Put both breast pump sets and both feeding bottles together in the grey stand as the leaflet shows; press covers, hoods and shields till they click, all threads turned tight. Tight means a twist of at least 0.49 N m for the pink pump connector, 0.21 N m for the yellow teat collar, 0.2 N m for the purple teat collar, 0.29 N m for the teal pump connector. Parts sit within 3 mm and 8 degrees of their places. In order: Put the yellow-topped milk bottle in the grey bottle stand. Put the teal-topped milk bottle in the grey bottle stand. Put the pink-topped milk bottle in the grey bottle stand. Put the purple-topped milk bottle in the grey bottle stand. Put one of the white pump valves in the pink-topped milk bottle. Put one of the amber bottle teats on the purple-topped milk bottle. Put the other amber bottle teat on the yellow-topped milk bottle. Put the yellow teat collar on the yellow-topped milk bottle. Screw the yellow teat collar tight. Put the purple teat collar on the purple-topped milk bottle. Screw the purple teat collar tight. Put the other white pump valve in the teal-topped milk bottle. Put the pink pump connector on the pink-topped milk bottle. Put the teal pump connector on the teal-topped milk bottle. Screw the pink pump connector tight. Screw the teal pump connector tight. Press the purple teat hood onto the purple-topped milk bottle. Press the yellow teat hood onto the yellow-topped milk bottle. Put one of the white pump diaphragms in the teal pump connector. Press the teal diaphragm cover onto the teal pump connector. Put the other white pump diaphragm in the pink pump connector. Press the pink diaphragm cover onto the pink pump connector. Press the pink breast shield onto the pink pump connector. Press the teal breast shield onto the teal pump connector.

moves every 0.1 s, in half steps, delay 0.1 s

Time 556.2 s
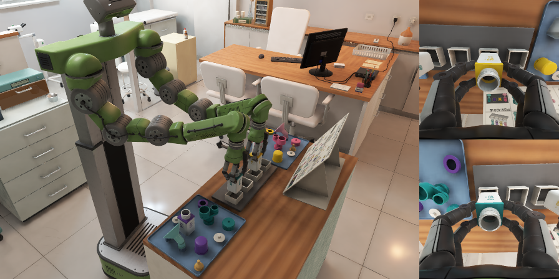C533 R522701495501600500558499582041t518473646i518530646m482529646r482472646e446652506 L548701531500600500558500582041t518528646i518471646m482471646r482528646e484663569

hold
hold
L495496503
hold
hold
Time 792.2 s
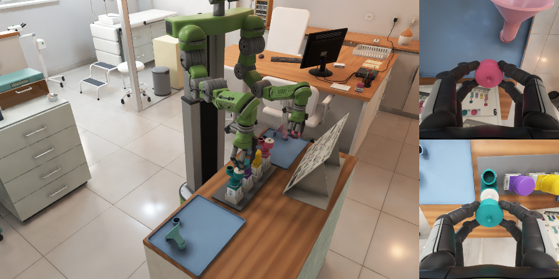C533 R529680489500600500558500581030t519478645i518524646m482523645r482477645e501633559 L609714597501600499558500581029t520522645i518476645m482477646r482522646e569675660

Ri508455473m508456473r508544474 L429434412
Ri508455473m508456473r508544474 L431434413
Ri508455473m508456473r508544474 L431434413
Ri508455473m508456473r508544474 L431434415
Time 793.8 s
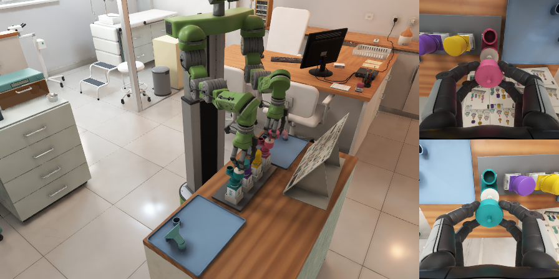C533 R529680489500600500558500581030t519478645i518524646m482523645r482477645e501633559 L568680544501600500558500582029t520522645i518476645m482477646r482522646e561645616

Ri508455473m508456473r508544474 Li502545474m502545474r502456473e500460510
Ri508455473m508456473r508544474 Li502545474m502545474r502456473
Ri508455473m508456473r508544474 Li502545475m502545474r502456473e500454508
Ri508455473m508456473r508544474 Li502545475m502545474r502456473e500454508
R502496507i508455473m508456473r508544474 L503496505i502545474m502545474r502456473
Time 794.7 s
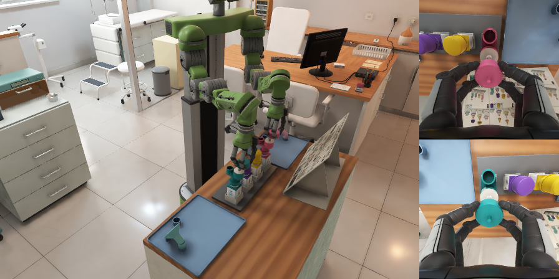C533 R529679489500600500558500581030t519478645i518524646m482523645r482477645e501633560 L569680544501600499558500582029t520522645i518476645m482477646r482522646e561645617

Ri508455473m508456473r508544474 Li502545475m502545474r502456473
R499498506i508455473m508456473r508544474 L499500506i502545475m502545474r502456473
R496500507i508455473m508456473r508544474 L494502509i502545475m502545474r502456473
R491506512i508455473m508456473r508544474 L489508512502500500500i502545475m502545474r502456473
R486512515i508455473m508456473r508544474 L486514515i502545475m502545474r502456473
R486518515i508455473m508456473r508544474 L486516515i502545475m502545474r502456473
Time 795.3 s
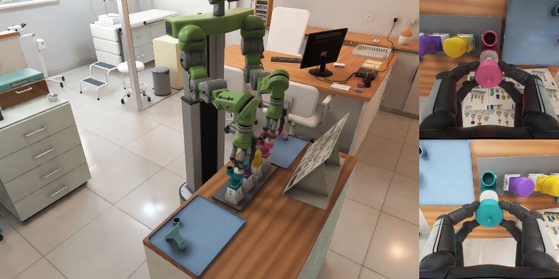C533 R528680490500600500558500581030t519478645i518524646m482523645r482477645e500634561 L567681545501600500558500582029t520522645i518476645m482477646r482522646e560646617

R489520512i508455473m508456473r508544474 L489520512i502545475m502545474r502456473
R494520509i508455473m508456473r508544474 L494520509i502545475m502545474r502456473
R499518506500500502500i508455473m508456473r508544474 L499520506i503545475m503545474r502456473
R501514504i508455473m508456473r508544474 L501516504i503545475m503545474r503456473
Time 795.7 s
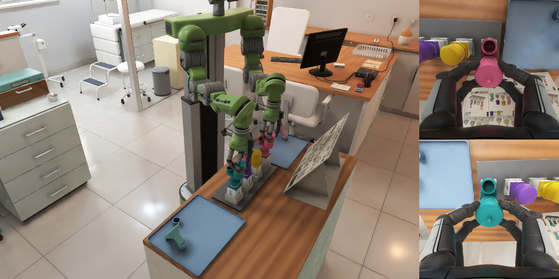C533 R526685492500600500558500581030t519478645i518524646m482523645r482477645e499639562 L565685547501600500558500582029t520522645i518476645m482477646r482522646e559650619

R501510502i508455473m508456473r508544474 L501512504i503545475m503545474r503456473
R501508504i508455473m508456473r508544474 L501508504i503545475m503545474r503456473
R499506504i508455473m508456473r508544474 L499506504i503545475m503545474r503456473
Ri508455473m508456473r508544474 L499504504i503545475m503545474r503456473
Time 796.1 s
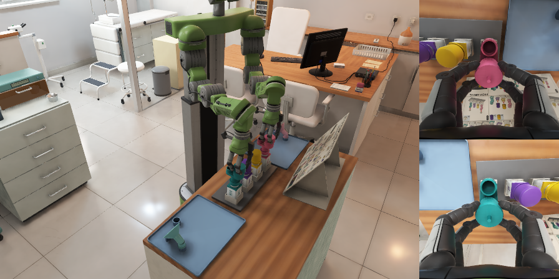C533 R526688491499600500558500581030t519478645i518524646m482523645r482477645e499641563 L565688546501600500558500582029t520522645i518476645m482477646r482522646e559653619

R499504504i508455473m508456473r508544474 Li503545475m503545474r503456473
Ri508455473m508456473r508544474 Li503545475m503545474r503456473
R499504504500500500500i508455473m508456473r508544474 Li503545475m503545474r503456473
Ri508455473m508456473r508544474 Li503545475m503545474r503456473
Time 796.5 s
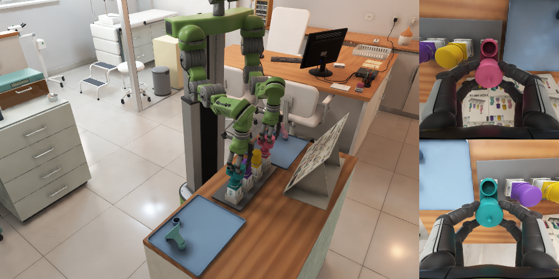C533 R526688491499600499558501581030t519478645i518524646m482523645r482477645e499641563 L565689547501600500558500582029t520522645i518476645m482477646r482522646e559653619

Ri508455473m508456473r508544474 Li503545475m503545474r503456473
Ri508455473m508456473r508544474 Li503545475m503545474r503456473
R501502504i508455473m508456473r508544474 L501502504i503545475m503545474r503456473
R501496504i508455473m508456473r508544474 L501506504i503545475m503545474r503456473
R499494504i508455473m508456473r508544474 L501512504i503545475m503545474r503456473
R499492504i508455473m508456473r508544474 L501520504i503545475m503545474r503456473
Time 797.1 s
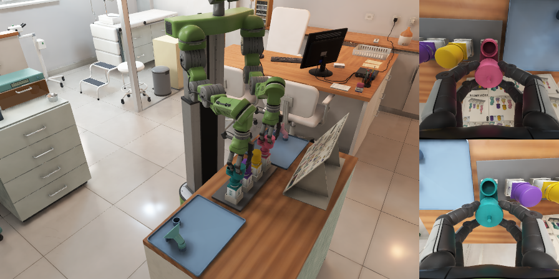C533 R526688492499600499558501581030t519478645i518524646m482523645r482477645e499641563 L565689547501600500558500582029t520522645i518476645m482477646r482522646e559653619

Ri508455473m508456473r508544474 L501524504i503545475m503545474r503456473
Ri508455473m508456473r508544474 L501530504
R502502500i508455473m508456473r508544474 L501530504
R502504499i508455473m508456473r508544474
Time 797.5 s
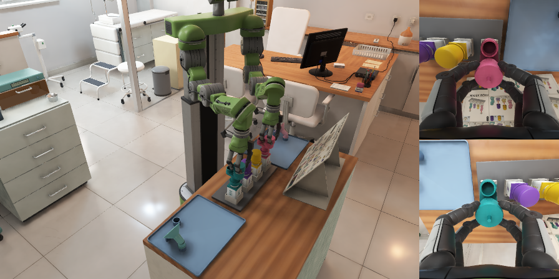C533 R526687492499600499558501581030t519478645i518524646m482523645r482477645e499640563 L565689546501600499558501582029t520522645i518476645m482477646r482522645e559654619

R500506498i508455473m508456473r508544474 L501526504
R500506498i508455473m508456473r508544474 L501518504
R500506500i508455473m508456473r508544474 L501510504
Rt497530485i508455473m508456473r508544474 L499504504
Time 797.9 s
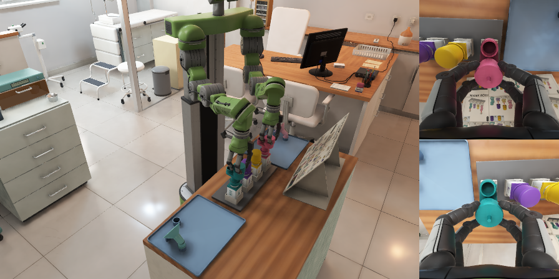C533 R526687492500600499558501581030t519478645i518524646m482523645r482477645e499641562 L565689546501600499558500582029t520522645i518476645m482477646r482522645e559654619

R500508502500500500500i508455473m508456474r508544474 L499500504
Ri508455473m508456474r508544474
Ri508455473m508456474r508544474 L501500504
Rt499530486i508455473m508455473r508544474
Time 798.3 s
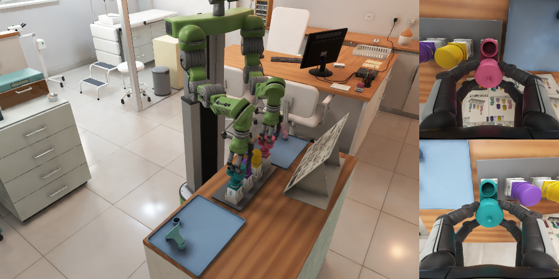C533 R526687491500600499558501581030t518478645i518524646m482523645r482477645e499641563 L565689546501600500558500582029t520522645i518476645m482477646r482522645e559654619

Ri508455473m508455473r508544474
R499504506i508455473m508455473r508544474 Lt499482493i500527489m500528489r500473489
R499498506i508455473m508456474r508544474 Lt500498500i500503500m500503500r500497500
R499494506i508455473m508456474r508544474 Lt500501500i500499500m500499500r500501500
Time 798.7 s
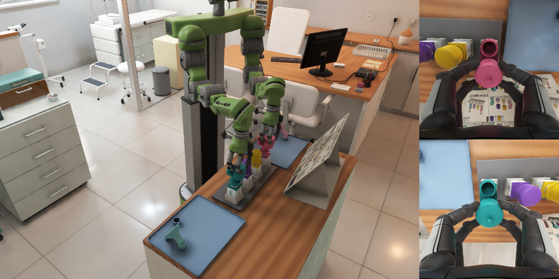C533 R526687492500600499558501581030t518478645i518524646m482523645r482477645e499641563 L565689547501600500558500582030t520522645i518476646m482476646r482522646e559654619

R499492504i508455473m508456474r508544474 Lt500501500i500499500m500499500r500501500
R499494504i508455473m508456474r508544474 Lt500501499i500499499m500499499r500501499
Ri508455473m508456474r508544474 Lt500502500i500498500m500499500r500501500
R499500506i508455473m508456474r508544474 Lt499508500i500492500m500492500r500509500
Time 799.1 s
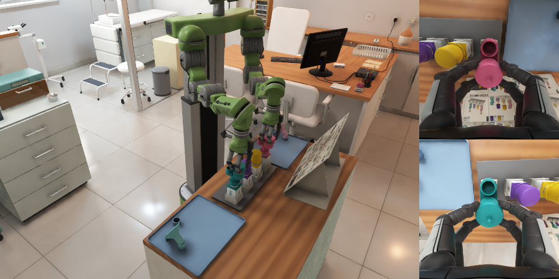C533 R526687492500600499558501581030t518478645i518524646m482523645r482477645e498640563 L565689546501600500558500582035t520525646i518473646m482474646r482525646e559653619

R499504504i508455473m508456474r508544474 Lt499511501i500490501m500491501r500511501
R499506504i508455473m508456474r508544474 L499490504t498509501m500491501
R499504504i508455473m508456474r508544474 L499472504t499503500i500497500m500497500r500504500
R499504504i508455473m508456474r508544474 L504452507i500501500
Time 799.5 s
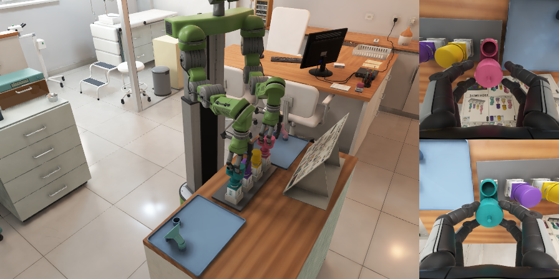C533 R525688492500600499558501581030t518478645i518524646m482523645r482477645e498641563 L565688546501600500558500582055t519535646i518464646m482465647r482534647e559653619

Ri508455473m508456474r508544474 L517436513t500499500r500499500
R501506504i508455473m508456474r508544474 L536434519m500501500
R501506504i508455473m508456474r508544474 L563450530
Ri508455473m508456474r508544474 L570470534
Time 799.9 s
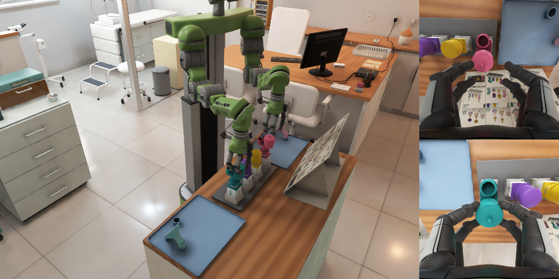C533 R525688492500600499558501581030t518478645i518524646m482523645r482477645e498642563 L570676549501600499558500582052t518534646i518466646m482466646r482534647e560643620

Ri508455473m508456474r508544474 L555484526
Ri508455473m508456474r508544474 L531492516
Ri508455473m508456474r508544474 L513496507
Ri508455473m508456474r508544474
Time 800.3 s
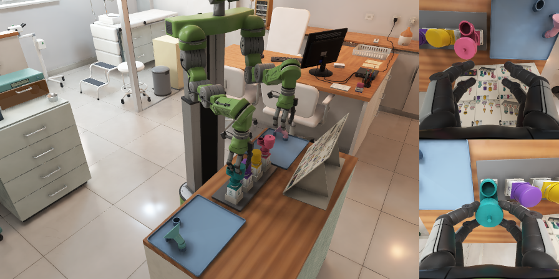C533 R526688492500600499558501581030t518478645i518524646m482523645r482477645e498642563 L580673554501600500558500582052t518534646i518466646m482466646r482534647e565638624

Ri508455473m508456474r508544474
Ri508455473m508456474r508544474
Ri508455473m508456474r508544474
Ri508455473m508456474r508544474
Ri508455473m508456474r508544474 L500500502
Ri508455473m508456474r508544474
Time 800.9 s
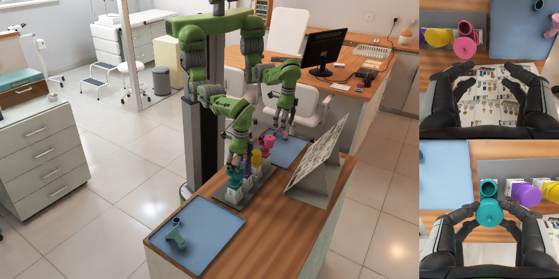C533 R526688492500600499558501581030t518478645i518524646m482523645r482477645e498642563 L580673554501600500558500582052t518534646i518466646m482466646r482534647e566638624

Ri508455473m508456474r508544474
Ri508455473m508456474r508544474 L500498502
Ri508455473m508456474r508544474
Ri508455473m508456474r508544474
R499500504i508455473m508456474r508544474
R499496504i508455473m508456474r508544474
R499492504i508455473m508456474r508544474
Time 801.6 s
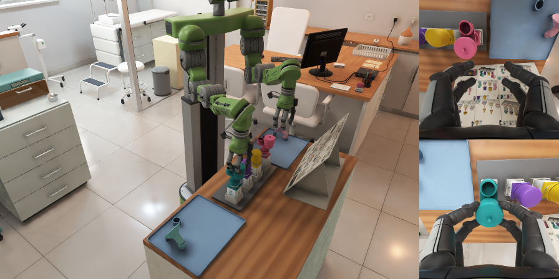C533 R525688492500600499558501581030t518478645i518524646m482523645r482477645e498642563 L580673553501600500558500582052t518534646i518466646m482466646r482534647e566638624

R501492502i508455473m508456474r508544474
Ri508455473m508456474r508544474
Ri508455473m508456474r508544474
R501500504500498500500i508455473m508456474r508544474
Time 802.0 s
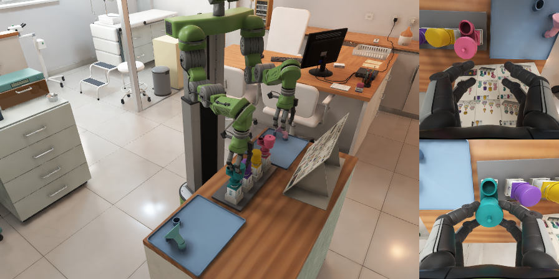C533 R526687491500600499558501581030t518478645i518524646m482523645r482477645e498641563 L580673553501600500558500582052t518534646i518466646m482466646r482534647e565638624

R499504504i508455473m508456474r508544474
R499506504i508455473m508456474r508544474
R499504504i508455473m508456474r508544474
R501502504i508455473m508456474r508544474
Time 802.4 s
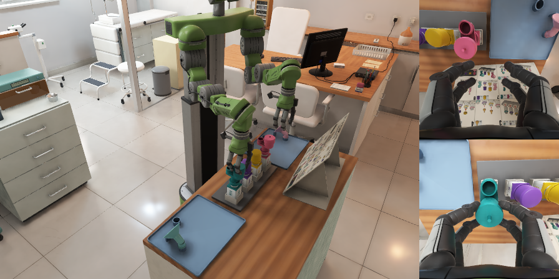C533 R525688491500600499557501582030t518478645i518524646m482523645r482477645e498641563 L580673553501600500558500582052t518534646i518466646m482466646r482534647e566638624

R501500504i508455473m508456474r508544474
R501500504i508455473m508456474r508544474
Ri508455473m508456474r508544474
Ri508455473m508456474r508544474
Ri508455473m508456474r508544474
Ri508455473m508456474r508544474
Ri508455473m508456474r508544474
Ri508455473m508456474r508544474
R499500504i508455473m508456474r508544474
Ri508455473m508456474r508544474
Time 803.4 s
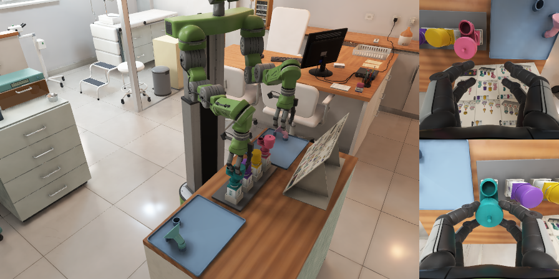C533 R526689491500600499557500582030t518478645i518524645m482523645r482477645e498642563 L580673553501600500558500582052t518534646i518466646m482466646r482534647e566638624

Ri508455473m508456474r508544474
Ri508455473m508456474r508544474
Ri508455473m508456474r508544474
R499502504i508455473m508456474r508544474
R499506504i508455473m508456474r508544474
R499512504i508455473m508456474r508544474
R499518504i508455473m508456474r508544474
R499524504i508455473m508456474r508544474
R500528502i508455473m508456474r508544474
